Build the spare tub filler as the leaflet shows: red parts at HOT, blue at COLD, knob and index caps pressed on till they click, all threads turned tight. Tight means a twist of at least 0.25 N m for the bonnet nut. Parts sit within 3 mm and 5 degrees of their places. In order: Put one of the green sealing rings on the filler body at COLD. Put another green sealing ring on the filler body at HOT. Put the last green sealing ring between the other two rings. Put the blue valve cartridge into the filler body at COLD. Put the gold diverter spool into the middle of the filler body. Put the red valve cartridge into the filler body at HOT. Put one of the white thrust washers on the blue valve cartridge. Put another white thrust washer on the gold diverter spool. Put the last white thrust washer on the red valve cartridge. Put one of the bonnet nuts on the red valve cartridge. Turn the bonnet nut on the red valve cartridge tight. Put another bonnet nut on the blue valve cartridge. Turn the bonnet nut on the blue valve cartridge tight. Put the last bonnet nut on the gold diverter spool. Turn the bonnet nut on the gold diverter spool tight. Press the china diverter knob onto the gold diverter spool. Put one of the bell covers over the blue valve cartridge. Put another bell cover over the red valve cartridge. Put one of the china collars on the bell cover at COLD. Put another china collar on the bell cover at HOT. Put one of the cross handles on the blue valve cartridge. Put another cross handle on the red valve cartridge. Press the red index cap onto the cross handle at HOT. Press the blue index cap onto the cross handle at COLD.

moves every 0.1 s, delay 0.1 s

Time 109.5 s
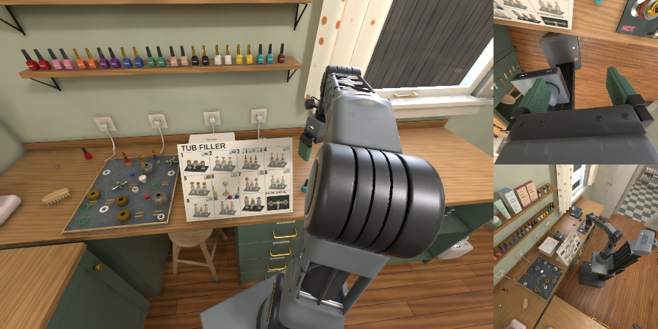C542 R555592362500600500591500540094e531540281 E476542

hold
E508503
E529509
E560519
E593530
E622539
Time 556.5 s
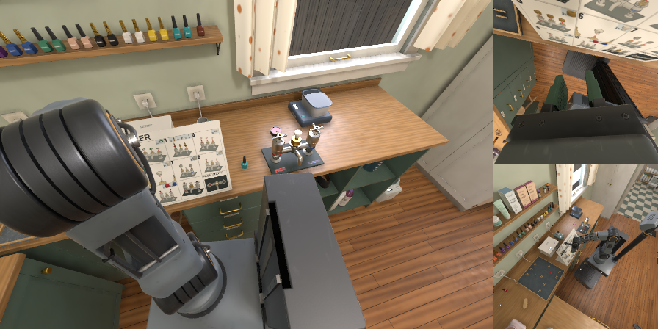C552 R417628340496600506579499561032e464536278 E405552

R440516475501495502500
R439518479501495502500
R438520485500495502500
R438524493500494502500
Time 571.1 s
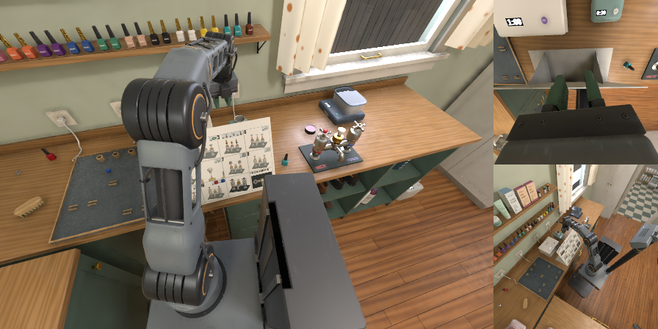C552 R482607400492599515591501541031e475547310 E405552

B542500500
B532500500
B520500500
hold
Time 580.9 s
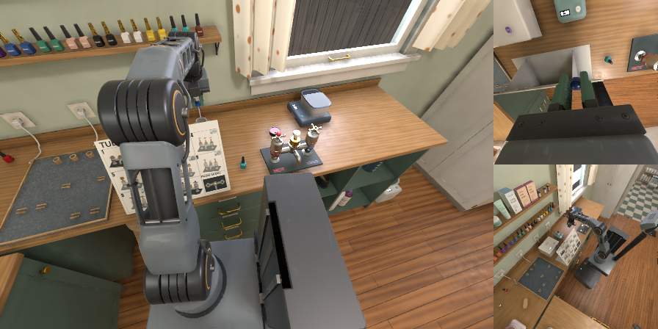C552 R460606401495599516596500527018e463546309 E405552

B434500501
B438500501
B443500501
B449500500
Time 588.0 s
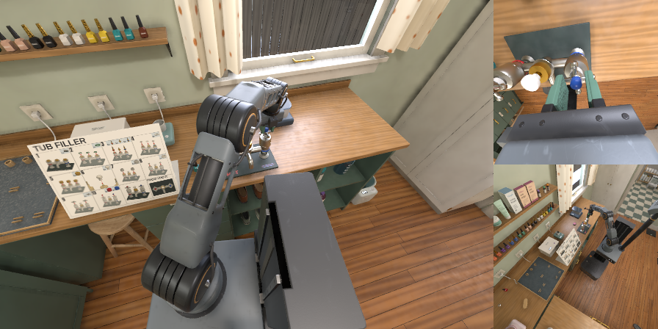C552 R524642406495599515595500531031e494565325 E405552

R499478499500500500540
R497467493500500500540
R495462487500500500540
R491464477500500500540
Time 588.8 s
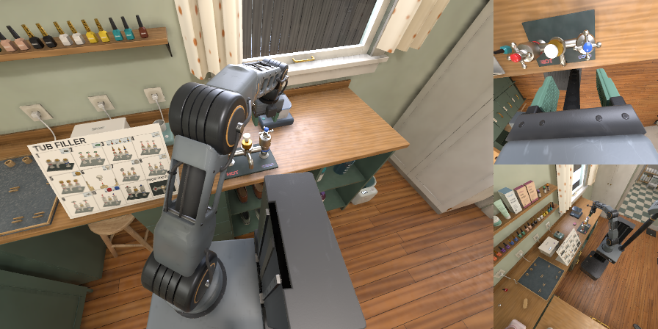C552 R519621394495599516595500530068e488550311 E405552

R493492483
R496497492
hold
R500500500
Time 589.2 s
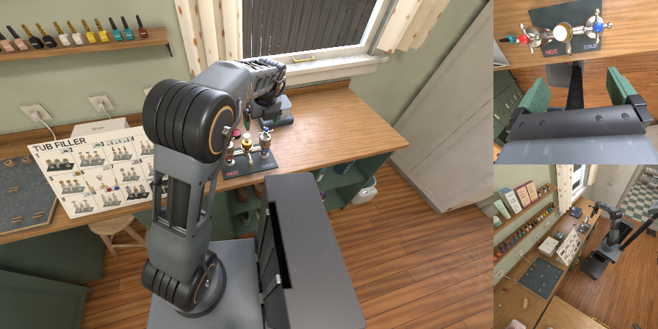C552 R516617385494599516595501530094e485545303 E405552

hold
hold
hold
hold
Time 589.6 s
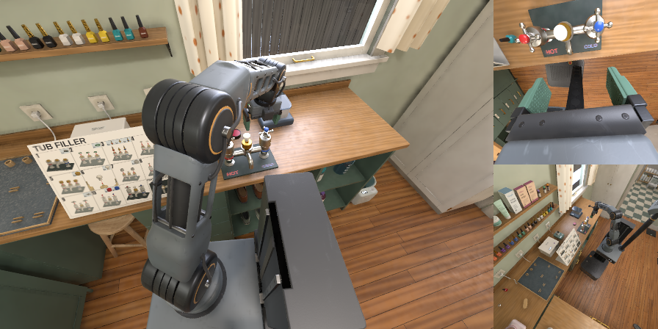C552 R516617385494599516595501531094e485545303 E405552

hold
hold
hold
hold
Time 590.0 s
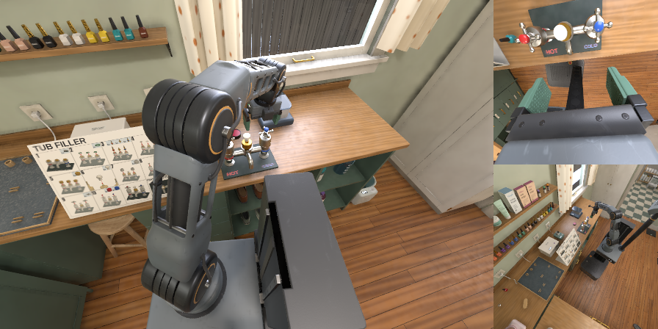C552 R516617385494599516595501531094e485545303 E405552

done
